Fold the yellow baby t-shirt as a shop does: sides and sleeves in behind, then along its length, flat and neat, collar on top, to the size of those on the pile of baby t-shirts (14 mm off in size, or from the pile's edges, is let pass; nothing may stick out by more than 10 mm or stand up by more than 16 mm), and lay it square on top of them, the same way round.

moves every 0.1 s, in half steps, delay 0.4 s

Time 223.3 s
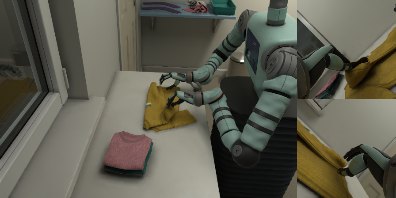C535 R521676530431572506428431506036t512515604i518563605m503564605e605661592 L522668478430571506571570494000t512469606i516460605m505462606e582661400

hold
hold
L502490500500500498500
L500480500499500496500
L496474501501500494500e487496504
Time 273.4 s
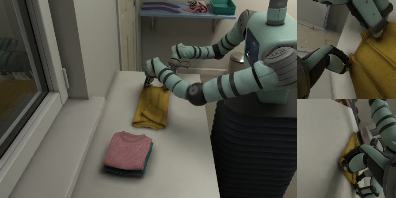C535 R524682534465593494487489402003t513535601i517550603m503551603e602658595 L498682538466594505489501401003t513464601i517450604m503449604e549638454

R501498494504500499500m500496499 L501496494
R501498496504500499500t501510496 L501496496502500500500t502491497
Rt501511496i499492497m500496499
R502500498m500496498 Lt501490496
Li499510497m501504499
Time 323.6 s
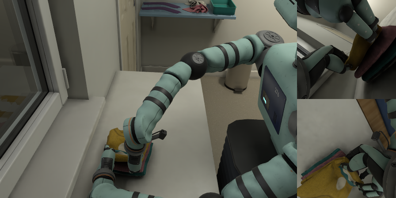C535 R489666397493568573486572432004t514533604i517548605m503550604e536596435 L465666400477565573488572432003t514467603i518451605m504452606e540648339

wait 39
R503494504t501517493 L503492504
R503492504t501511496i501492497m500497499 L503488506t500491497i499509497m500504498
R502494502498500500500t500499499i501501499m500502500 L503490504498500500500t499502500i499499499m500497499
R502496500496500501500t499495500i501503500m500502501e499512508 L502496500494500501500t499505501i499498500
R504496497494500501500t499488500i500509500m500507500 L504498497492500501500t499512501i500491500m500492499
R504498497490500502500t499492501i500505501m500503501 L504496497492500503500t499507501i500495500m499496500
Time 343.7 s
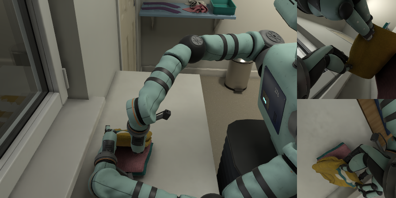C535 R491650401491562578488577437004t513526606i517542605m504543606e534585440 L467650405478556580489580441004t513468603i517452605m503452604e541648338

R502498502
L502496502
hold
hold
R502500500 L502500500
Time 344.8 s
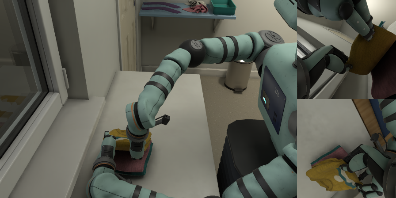C535 R490654398490567574488573433004t513526606i517542605m504543606e535588439 L466654402477560577488577437004t513468603i517452605m503452604e541648337

R501518496494500501500e501514494 L501520496494500501500
R501520496e506514489 L501520496496500501500
R504520497496500501500e501518492 L503520495496500501500
R502518498 L504518497496500501500
R502516500496500501500 L502516500496500501500
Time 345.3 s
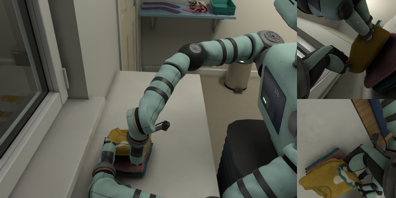C535 R490659396490569571487570430004t513526606i517542605m504543606e535591439 L466659400477563574488574434004t513468603i517452605m503452604e541648337

R502514500 L502512500
R502510502 L502508500
L502502500
R504498501
hold
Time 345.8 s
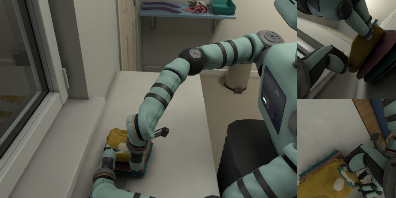C535 R490665395490571570487569428004t513526606i517542605m504543606e535595438 L466665399477565573487572432004t513468603i517452605m503452604e541648338

hold
R503494508 L503494504496500501500
R504492510t501522492i499488494m500493496 L503492506t501487496i500511496m501503499
Rt500511496i500499499m500502498 L503494504496500501500t500498499i500502499m501498500
R502496502t500507499i500503500m500503499 L502496500494500501500t500503501i500497500m500497501
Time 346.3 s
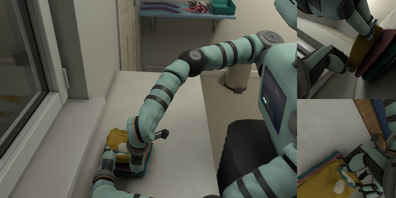C535 R490666395490571570487568428004t513526606i517542605m504543606e535595438 L466666399477565573487572432004t513468603i517452605m503452604e541648338

R502496498498500500500t499500499i499509500m501508499 L502496498492500503500t499510501i500490500m500491501
R501496496496500501500t499502499i499505499m500504499 L503496495492500503500t499506501i500495500m500497501
R501498496492500501500t499496499i499509498m501508499 L503498495492500501500t499509500i500492500m500494500
R502498498490500502500t500499499i500503499m500502500 L501498496490500502500t500502500i500499500m500499500
R502496498490500502500t500493499i500506500m500506500 L501496496490500502500t500506500i500494500m500494500
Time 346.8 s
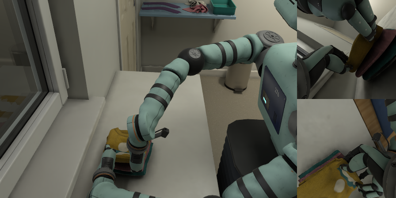C535 R490666395490571569487568428007t513528605i518548606m503548606e535595438 L465666399476568569487568428012t513472604i518448605m503448605e541647337

R501496496490500502500t500496500i500502501m500503500 L501494494490500502500t500501500i500499500m500498500
R501494496492500503500t500491500i500507500m500508500 L501494494490500502500t500506500i500494500m500493500
R501494496492500503500t500496500i500503500m500503500 L501494496492500501500t500501500i500499500m500499500
R502494498490500502500t500492500i500507500m500507500 L503494495492500501500t500506500i500494500m500494500
R504494499490500502500t500493500i500508500m500507500 L504494497492500501500t500506500i500495500m500495500
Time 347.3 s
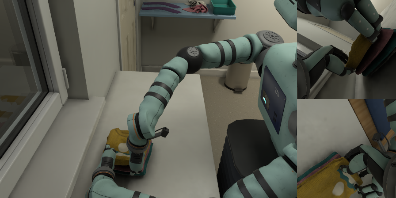C535 R489666393489577563486562423020t512523604i518556605m504556605e534594441 L465666397475573563486562423027t512480605i518441605m503441606e540647335

L502496500494500501500
hold
Ri500501500
hold
R502496502498500500500 L502492502
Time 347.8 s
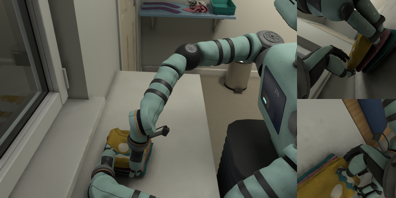C535 R489665392487580558485556419040t512513604i518566605m504566605e533593445 L465666395474577558485556418041t512487605i518434605m503434606e540646333

R502484502492500501500 L503482504494498501500
R502470502486498502500 L505470503486498502500
R503466504484498503500 L505466503482498503500e488478480
R505468503482500503500 L503468504483498505500
R505474505482500503500 L502472502483500505500
R505478505480500501500e497486539 L503476504482500503500
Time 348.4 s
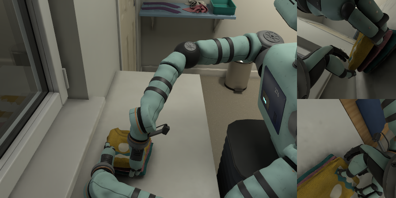C535 R489662392486584552485550415042t512513604i518567605m504567605e532591448 L465662395473581552485550415042t512488605i518434605m503433606e540645331

R506480511478500502500e496490545 L504478510480500501500
R507482519478502502500 L505482517476502502500
R511484529476502502500 L505482530476502502500
R514486536476502500500 L505484540476500500500
R517490540478502500500 L505488542478500500500
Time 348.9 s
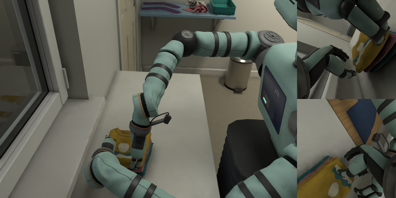C535 R490657392483591538484535408042t512513604i518567605m504567605e530586459 L465657396470587539485536408042t512488605i518434605m503433606e536639327

R517494540480504499500 L507492541480502499500
R515498538482504499500 L507498539482502499500
R513502538483502497500 L505502540484502501500
R515508538485502496500 L505506540486502500500
R515512538487502496500 L507510539486502498500
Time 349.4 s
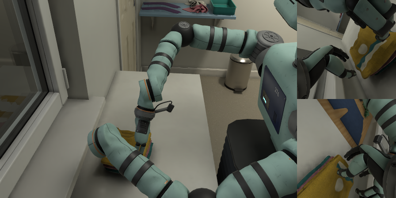C535 R493654400483597518482515403042t512513604i518567605m504567605e531586479 L466654405470594519483515403042t512488605i518434605m503433606e530631333

R512516532489500498500 L505514532490502500500
R508518525492500499500 L504516524494500499500
R506518513 L504518513496500501500
R505520505 L505520507
R504522501 L502522502
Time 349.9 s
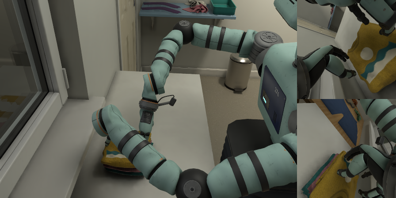C535 R496658411486599504480501402042t512513604i518567605m504567605e535592494 L466658415471596506482501402042t512488605i518434605m503433606e527627343

R502524502 L502522502
R502522502 L502520502
R502518502 L502518500
R502518500 L504516499
R502516500 L504514499
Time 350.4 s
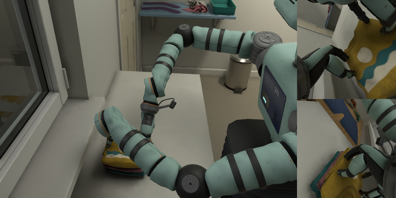C535 R497664412486599503480500402042t512513604i518567605m504567605e536596496 L467664417471596505481500402042t512488605i518434605m503433606e528629346

R504514499e497506494 L502514500
R504512499t501499501 L502512500
Lt501500500i500499500
hold
R502498500
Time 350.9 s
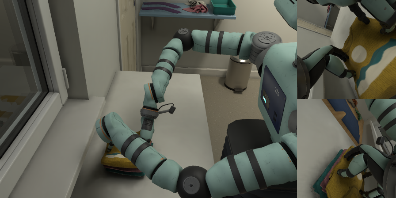C535 R497670412486599503480500402041t512513604i518567605m504566605e536599495 L467670417471596505481500402042t512488605i518434605m503434606e529632347

hold
Ri500500501
hold
R502498498 L502498498
R501498496
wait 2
Ri500501499
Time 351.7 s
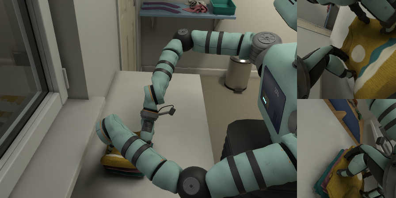C535 R496670412486599503480500402042t513512605i518566606m504566605e536600495 L467670417471596505481500402042t513488605i518433605m503433606e529632347

Lt500501499
Rt501499499
Ri501501500
Li500500499
hold
Lt500500501
Rt500500501 L502496500
R504492499 L502490500
R504484499i499500500 L502484500i500500501
R502476500t499500500 L502476500
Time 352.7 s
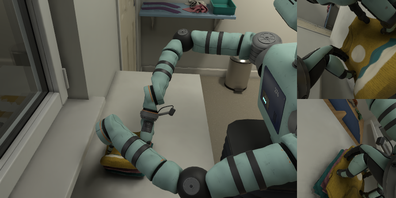C535 R496670412486599503480500402043t513511604i518567605m504566605e536600494 L467670417471596505481500402043t513489604i518434604m503433606e529632347

R502472500 L502472500
R502470500 L504468499
R504468499 L504466499
R504466499 L502466498
R502466500t500501500 L502466500
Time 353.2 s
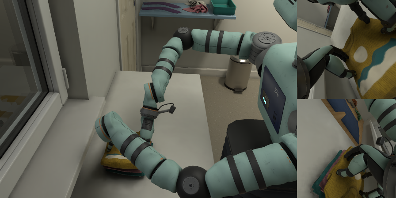C535 R496666412486599503480500402043t513511605i518567605m504566605e536597495 L466666417471596505481500402043t513488605i518433605m503433606e528630346

R502468500 L502468500
R502472500 L502472500
R504478499 L502476500
R502482500 L504480499
R502488500
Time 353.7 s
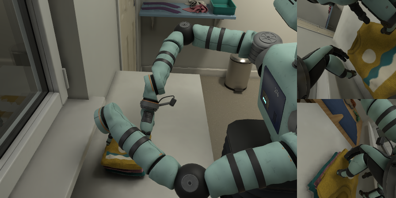C535 R496658412486599503480500402042t513512605i517567605m504566605e536592496 L466658417471596505481500402043t513488605i518433605m503433606e526627345

hold
hold
R502498498 L502496498
R500498486504500499500 L502496486504500499500
R495498472506500501500 L501498471506500501500
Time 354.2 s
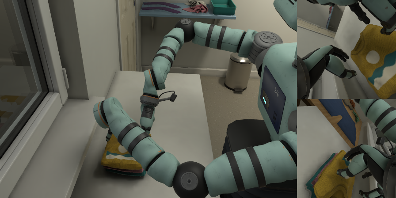C535 R496655412486599503480500402042t513512605i517567605m504566605e537590497 L467655417471596505481500402043t513488605i518433605m503433606e526625345

R494498466511498502500 L500498464510500500500
R492496467513498502500 L500498464512498500500
R493496469513498502500 L500498465512498500500
R493496469514500502500 L498496468514500500500
R493498471514500502500 L501498469516500499500
R493498471516498501500 L501498469516500501500
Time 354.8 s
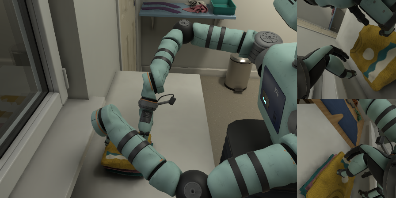C535 R494655406485598510481507402042t513512605i517567605m504566605e533589488 L466655410471595512482507402043t513488605i518433605m503433606e528628338

R493502469520498501500 L500502467518500501500
R490506467523498502500t500499500 L500506465522498500500
R490512467524498500500 L498510466526498500500
R491514471526498500500 L498514468526500498500
R494514479526498500500 L500516478524500498500
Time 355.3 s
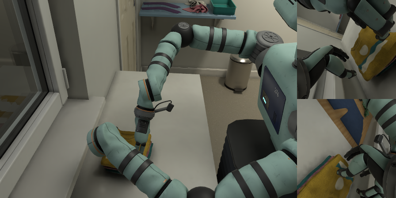C535 R492655398485596525482522404042t513512605i517567605m504566605e530586472 L465655402471592526482522404043t513488605i518433605m503433606e532634331

R498514488522500498500 L502516489522498498500
R499516496520500499500 L504516497522500496500
R500516500520500499500 L502518500520500497500
R500518500518500497500 L500520500518500497500
R502520500516500497500 L502522502516500497500t500499500
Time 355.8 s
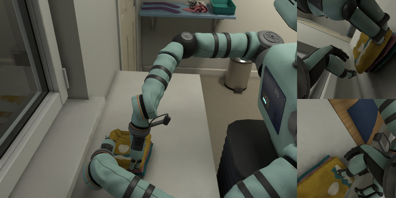C535 R489659391486587546484544412043t512511605i517567605m504566605e531589453 L465659395472584547484544412043t513488605i518433605m503433606e538641328

R505518503514500498500 L503518504516500497500
R506512509510500500500 L505510505518500497500m500501500
R504508511510500500500 L505504507518500497500t500495499i500503499m500502499
R504504511512500498500t500501500 L504502510516500497500t500498500i500502500m500503500
R504500511512500498500i500499500 L504500510514500498500t500497500i500502500m500502500
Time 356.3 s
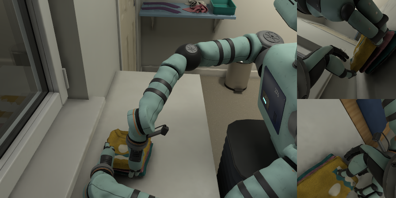C535 R489665392489578561486559421043t512511605i517567605m504566605e533594442 L464665395475574562486561422042t513488605i518433605m503434606e540645332

R504498510510500498500t500503500i500497500m500498500 L504498510510500498500t500493499i500505499m500503499
R503498508506500499500t500503500i500498500m500499500 L504498510506500499500t500501500i500501500m500501500
R505500507t501508499i500495500m500497500 L503498508t500496500i500503500m500502500
Rt500504500i500497500m500496500 L503498506t500500501i500500501
R503498504t500504500i500497500m500498500 L503498506t500499500m500501500
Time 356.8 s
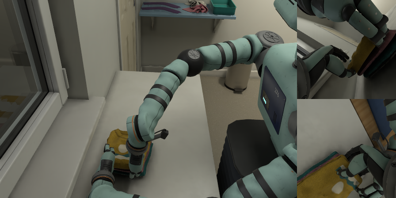C535 R489667394490572568487567427040t513513605i517565605m504566605e535596438 L465666397477566571487571431032t513482604i518438605m503437605e540647336

R502498502t499500500m500499500 Lt500493499i500504500m500503500
Rt500504500i500496500m500495500 L502498502t500495500i500505500m500505500
R502498502498500500500i500496500 L502498502498500500500i500506500
R502498500t500504500i500496500 L504496501t500497500i500505500m500505500
Rt500504500i500496500m500495500e505498493 Lt500499500i500503500m500503500
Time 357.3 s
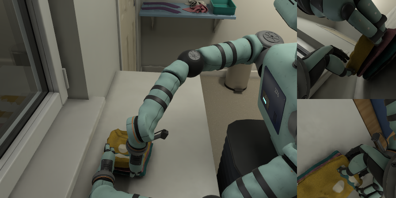C535 R489667395490572569487567427031t513518604i517562605m504563605e535596438 L465666398477566572487571431030t513481604i518439605m503439605e540647337

R504496499498500502500i500498500m500499500 L502496500498500500500t500494499i500504499
R504494499t501509498i500494499m500497499 L502496500t501488497i500508498m500504499
R502494500498500500500t501515495i500491497m500495498 L504496501498500500500t501484495i500510497m500505498
Rt501515495i500490497 L504494501i500509497m500505498
R502494502m500496499 Lt501491497m500504499
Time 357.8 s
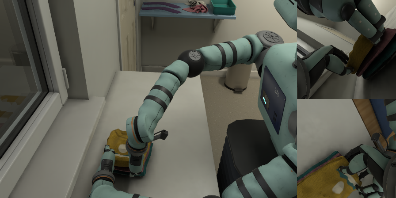C535 R489667394489573568486566426020t513524604i517556605m504556605e535595438 L465667398477566571487570430016t513474604i518447605m504445605e540647337

L502496500
R504494501m500497500
Ri500494498 Lt500491497i499508498m500503499
Rt501509497
Ri500493498m500497499 Lm500503499
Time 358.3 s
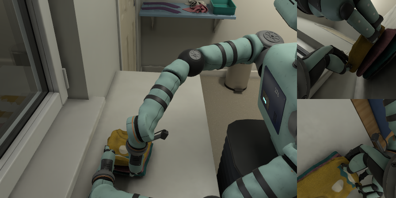C535 R489667394489573567486566426006t514532602i518550604m504552604e535595438 L465666398477567571487570430004t514467602i518451604m503449604e540647337

Lt501490496i499509497m500504499
Rt500510497m500497499
Ri499493498m500497499 L504494501t501489496
Li500509497
Rt500511496i499492498m500496499 L502496502
Li500510496
R502496502 Lm500504499
Rt501512496i500491497m500496499
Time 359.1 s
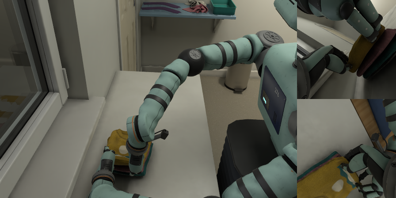C535 R489667394489573567486566426005t514532603i517550604m503550604e535595438 L465666398477567571487570430003t514467603i518451605m503451604e540647336

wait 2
R505496503t501513495m500496498 L505496503
R505496505i499491497
Lt501488495
R503496504
Rm501496499
hold
R502494502 L502492502
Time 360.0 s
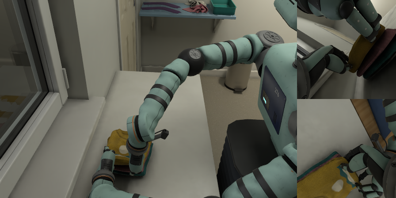C535 R489666394489573567486566426005t514532603i517549605m503549604e535595438 L465666398477567571487570430003t514467603i518451605m503451605e540647337

R503486504 L503486504
R505478503 L505478503
R505474505502500500500i500490497 L505474503502500500500
R503470508504500499500 L503470506
R503468508m500495498 L503468508502500502500
R504466510502500500500t501514495 L504466511504500501500
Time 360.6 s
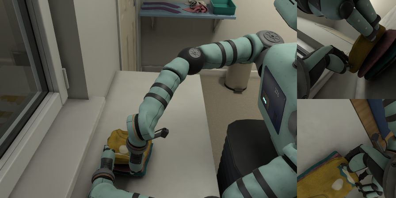C535 R489664394489573567486566426005t514532604i517549605m504549605e534593439 L465664398477567571487570430003t514467603i518451605m503451605e540647336

R504464513504500499500 L504464513504498499500
R507464517504500499500 L507462517504500499500t501488496
R508464521504500499500 L508464521504500499500
R507462527 L506464525
R508462533504500499500 L507462531504500499500i499510496
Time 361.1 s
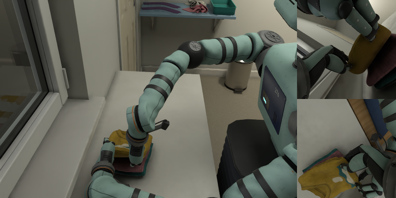C535 R490655396489571570487568428005t514531604i518548605m504549605e534588441 L465655401476565572488572432003t514467603i518451605m503451605e540647335

R510464537 L508462537m501504498
R510468537502500500500 L510466537502500500500
R509470539504500499500 L511470539502500500500
R509472541e501472530 L511472541504500499500
R511474541 L509474543
